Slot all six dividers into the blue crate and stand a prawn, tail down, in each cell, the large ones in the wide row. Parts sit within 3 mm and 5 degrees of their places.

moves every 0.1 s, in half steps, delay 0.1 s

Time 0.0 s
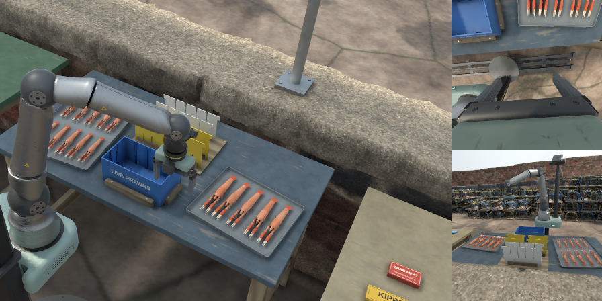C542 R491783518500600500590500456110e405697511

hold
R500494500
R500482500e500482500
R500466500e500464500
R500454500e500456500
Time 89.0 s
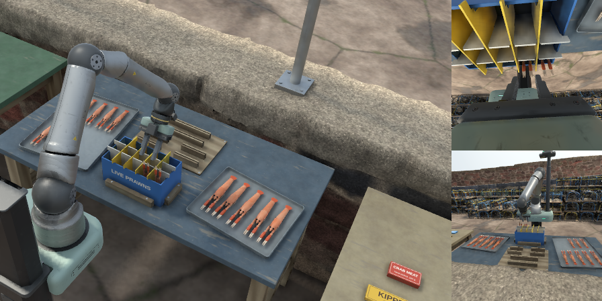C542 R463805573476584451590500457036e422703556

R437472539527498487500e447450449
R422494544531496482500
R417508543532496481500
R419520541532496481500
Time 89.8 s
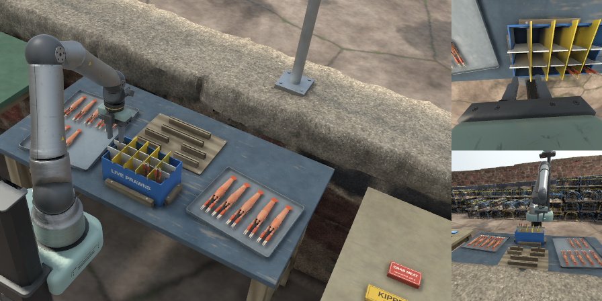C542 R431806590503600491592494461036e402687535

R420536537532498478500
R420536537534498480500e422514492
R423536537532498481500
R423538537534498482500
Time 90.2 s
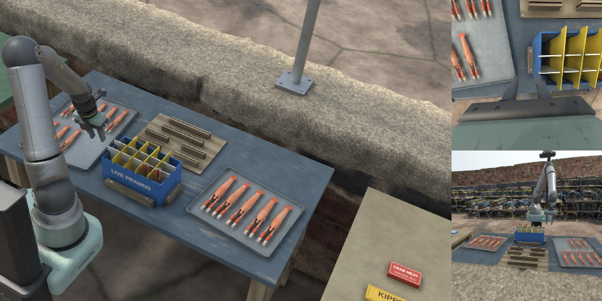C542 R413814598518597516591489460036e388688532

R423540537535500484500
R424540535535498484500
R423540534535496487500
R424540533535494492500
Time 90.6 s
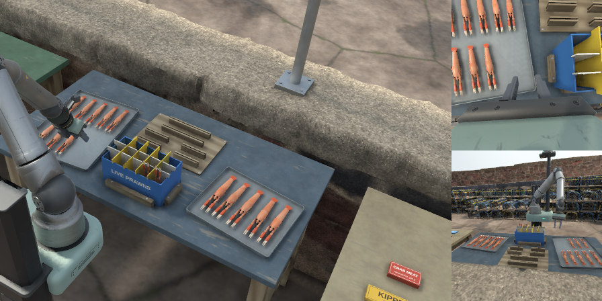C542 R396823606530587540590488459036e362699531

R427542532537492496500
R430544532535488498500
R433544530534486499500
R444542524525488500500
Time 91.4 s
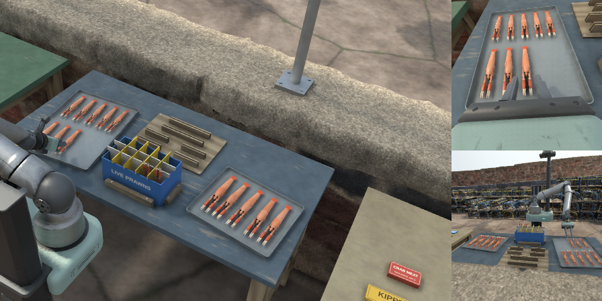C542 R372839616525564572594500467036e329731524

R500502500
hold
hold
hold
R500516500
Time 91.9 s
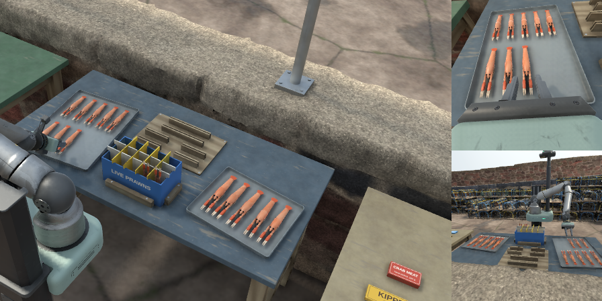C542 R372840616525565572594500467036e329732524

R500534500
R499540501
R500538500
R500528500
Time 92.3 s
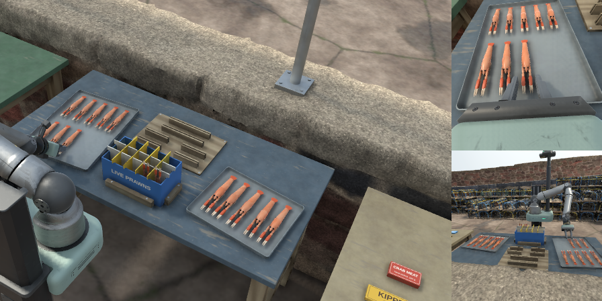C542 R372847617525565572594500467036e328737526

R500516500
hold
hold
R500500500500498500495
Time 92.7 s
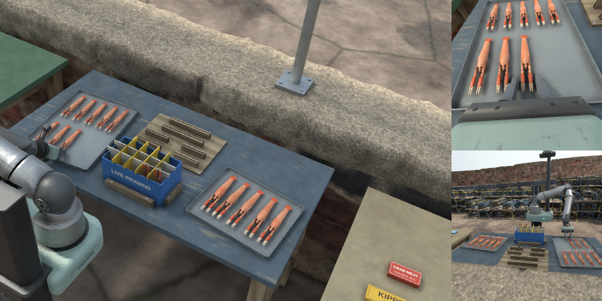C542 R372850617525565572594500467036e327740527

hold
R500500500500500500495
hold
R499500499500500500495
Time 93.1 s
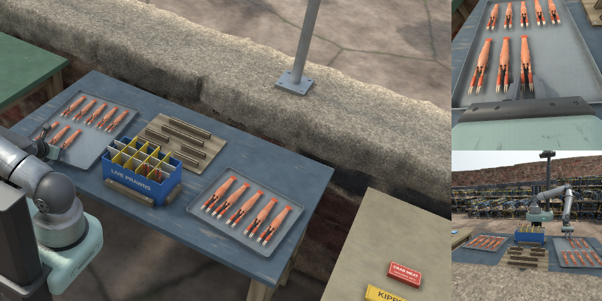C542 R372850617525565572595500468026e327740528

hold
hold
R500500500500500500505
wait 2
R503476500
R504448499
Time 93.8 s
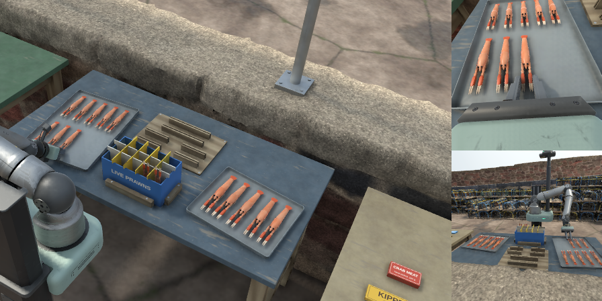C542 R372850616525565572595500468025e327740527

R513424496499500501500
R524412490494502503500
R534410485483502506500
R536418480473502510500
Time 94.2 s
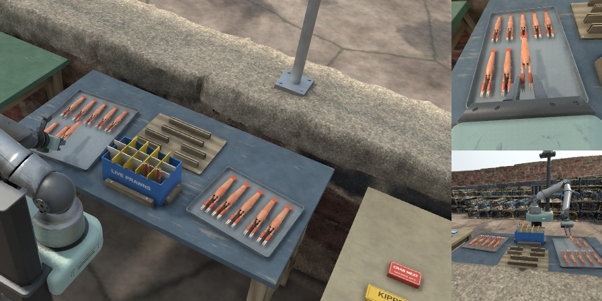C542 R375834615524566571595501467025e334724525

R543426478468502513500
R546430475468504513500
R548432474468504513500
R550434471465502513500
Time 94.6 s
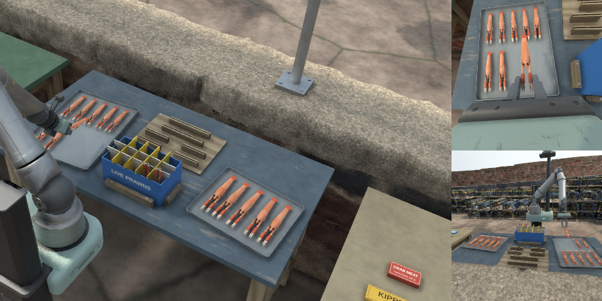C542 R384817610518582554594502465025e360697525

R555436472465502513500
R556436471466504515500
R556440468466504515500
R559442468466502515500
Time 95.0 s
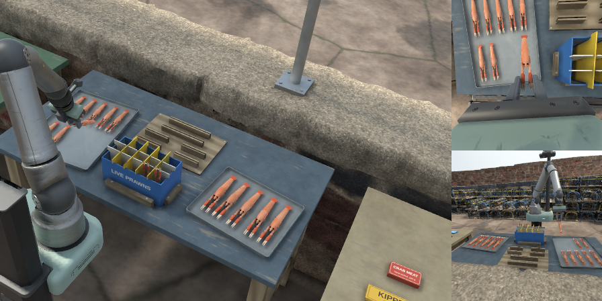C542 R396803603510595531593502463025e386684521

R562442468466502515500
R563444466465502513500
R563448466466504512500
R566450466466504512500
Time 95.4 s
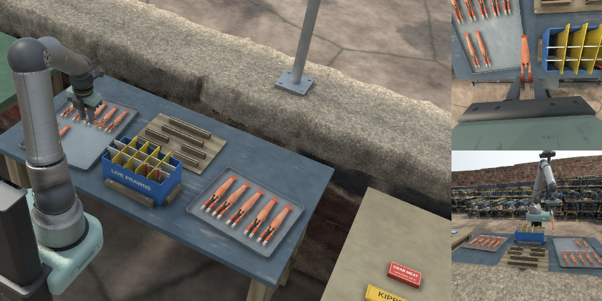C542 R409790596499600506592503461025e398680519

R569452463466502515500
R569454463466502515500
R571456463465504513500
R573460462465504513500e512520551
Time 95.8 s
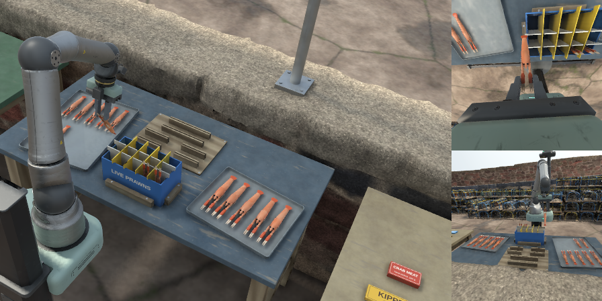C542 R424779588489598481591502458025e403681523

R576470462465502513500
R577478460468502513500
R574498463469502512500
R564518468473502510500
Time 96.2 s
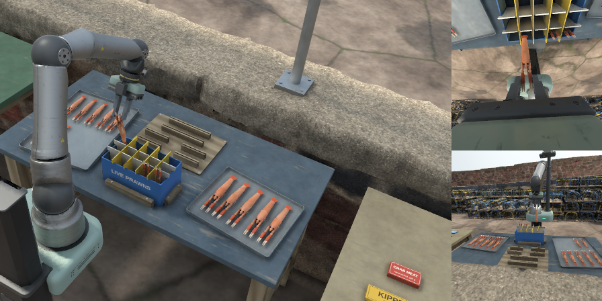C542 R441772579478588457590501456025e407686535

R539530479482500507500
R518532490492500503500
R506524497497500500500
R501514499
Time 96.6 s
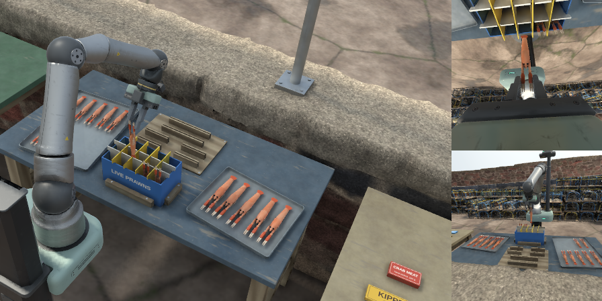C542 R450777574473579445589500455025e412693545

R501506499
hold
hold
hold
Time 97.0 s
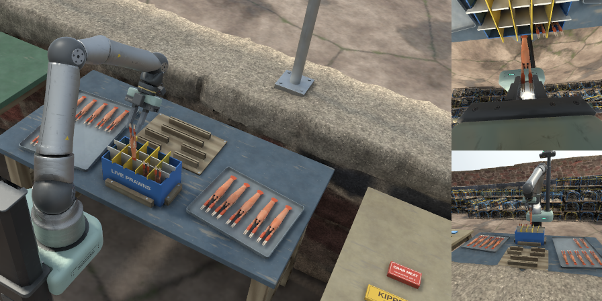C542 R451779574473579445589499455025e412693546

hold
R499522501
R500548503
R503570503497500500500
R501584501496500501500e502542549
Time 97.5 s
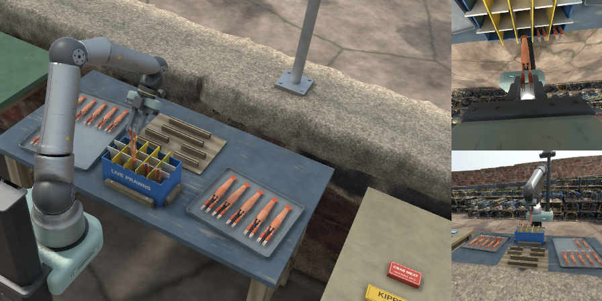C542 R451784575473579445589499455025e413695548

R500590503496500501500
R501592504
R501584501
R500572500
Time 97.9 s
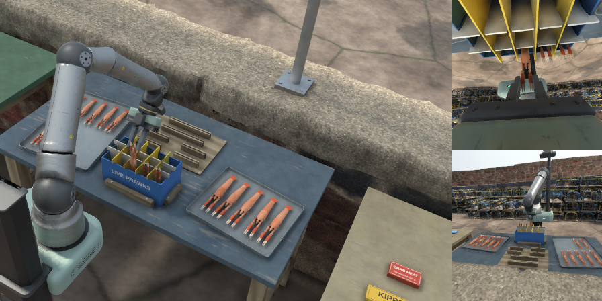C542 R451804575472577443589499455025e414705559

R500550500
R500530500
R500516500
R500508500
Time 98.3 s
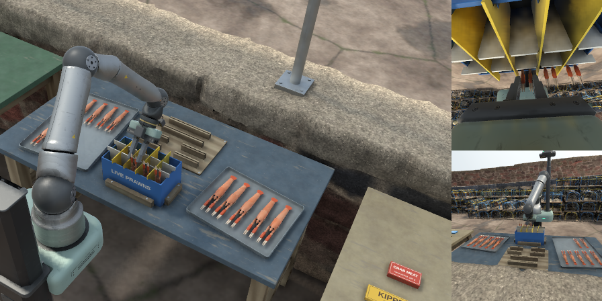C542 R451816575472577443589499455025e416711564

hold
hold
hold
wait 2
R500502500500500500511
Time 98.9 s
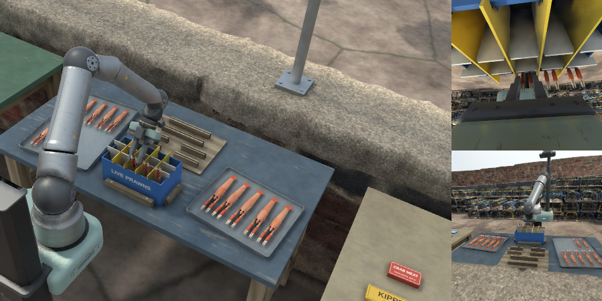C542 R451816575472577443589499455025e416711564

hold
R500500500
hold
hold
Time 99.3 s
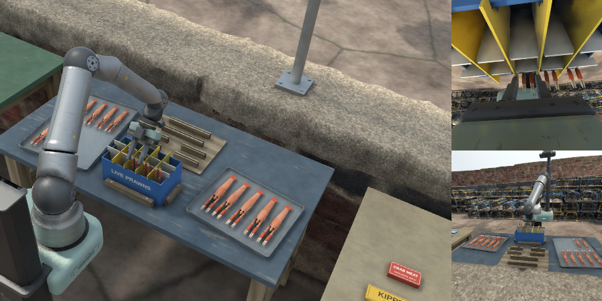C542 R451817575472577443589499455036e416711564

hold
hold
hold
hold
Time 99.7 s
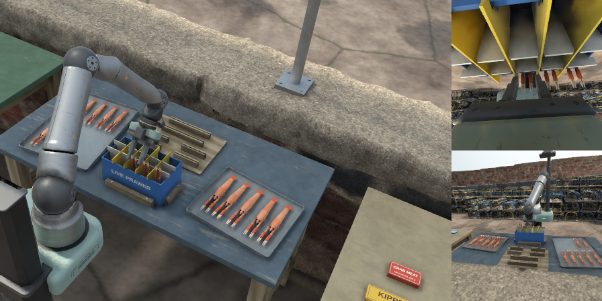C542 R451817575472577443589499455036e416711564

hold
hold
R504474510
R507450518e493484487
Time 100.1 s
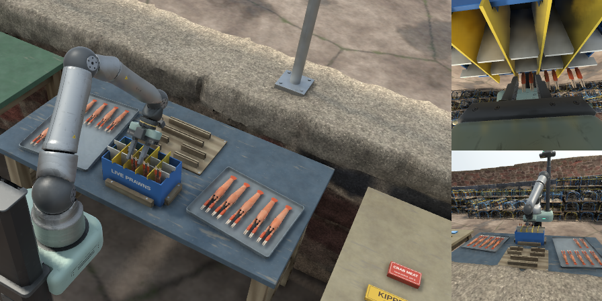C542 R451816575472577443589499455036e416711564

R503442534506500497500e487478482
R495448548514498494500e484474479
R484468560522498488500
R474494567529498484500
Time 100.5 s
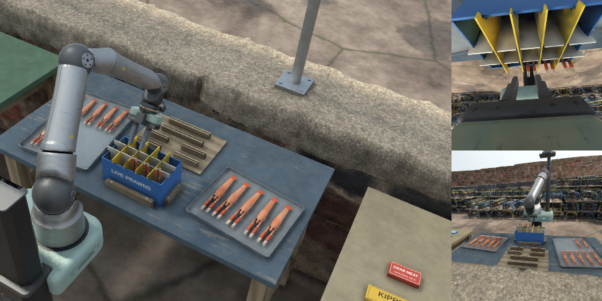C542 R451804584476582449590499456036e414707560

R470512571532496481500
R469518570532496481500
R467522569532496481500
R469526567534496480500
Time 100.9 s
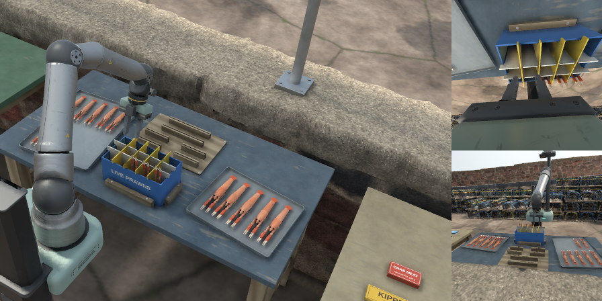C542 R444807600489595470591497458036e407702556

R467528566534498480500
R467528566532498478500
R467528566532498478500
R467530563532498478500e448510500
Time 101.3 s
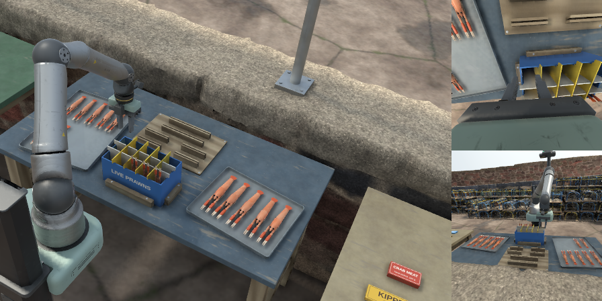C542 R437813614505600494591492458036e398701555

R469530561532498478500e445516502
R467530563534498480500e446520504
R466532561534500480500e446526507
R469532561534500480500e444534510
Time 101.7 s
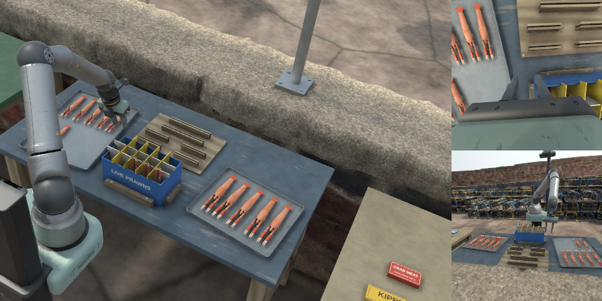C542 R430820628521596518590489457036e387705555

R469534561535500481500
R469534559536498482500
R467536557537496485500
R466536556535496489500
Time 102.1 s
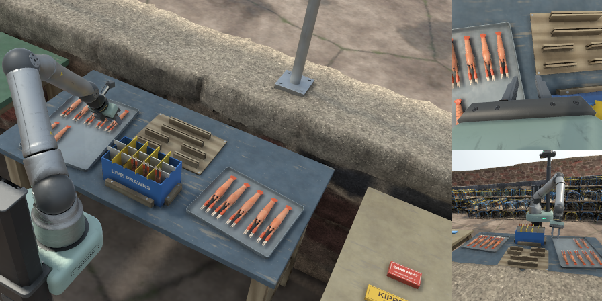C542 R423827641533584543588488454036e375714558

R468536553535492495500
R471534547535486498500
R475534540530486501500
R475536532520488502500
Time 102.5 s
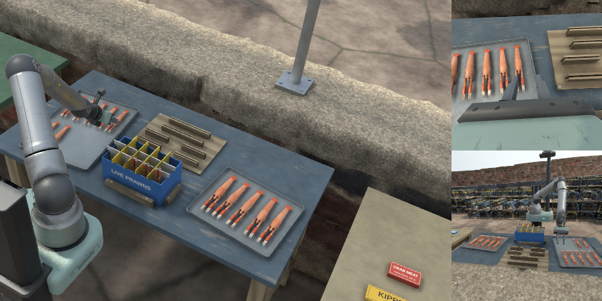C542 R416835652532569565591496459036e373722563

R485528519511492503500
R496516507
hold
R500502500
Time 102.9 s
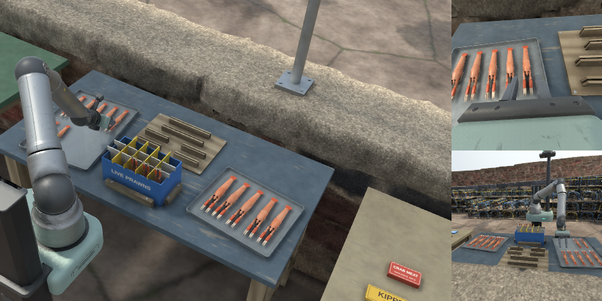C542 R413840656528564571593500463036e378726568

hold
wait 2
R501516501
R501534501
R500542500
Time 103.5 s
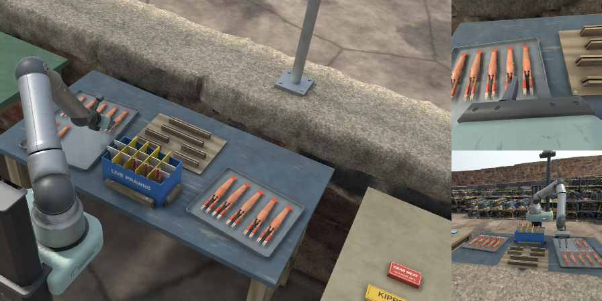C542 R413841656528564571593501463036e378727569

R499538499
R500528500
R500516500
hold
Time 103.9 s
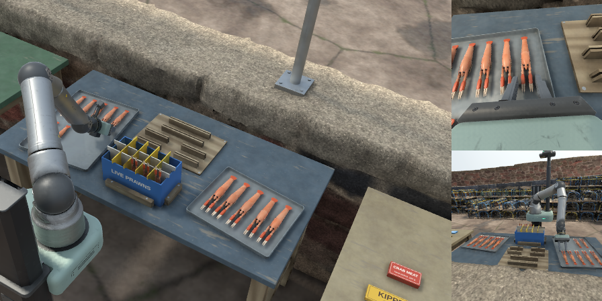C542 R413849656528564571593500463036e378734572

hold
R500500500500500500495
hold
R500500500500500500495
